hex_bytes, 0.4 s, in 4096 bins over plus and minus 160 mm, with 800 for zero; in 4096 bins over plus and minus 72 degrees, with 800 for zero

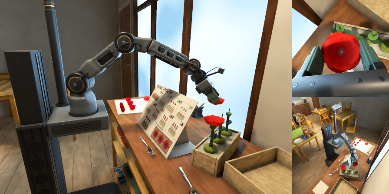R 339 237 794, 62 76 -22, -35 0 -94, 73. Base. Camera 500, 0 28 96, 100 0 0

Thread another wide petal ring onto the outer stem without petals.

8077FF810800800800557800800800
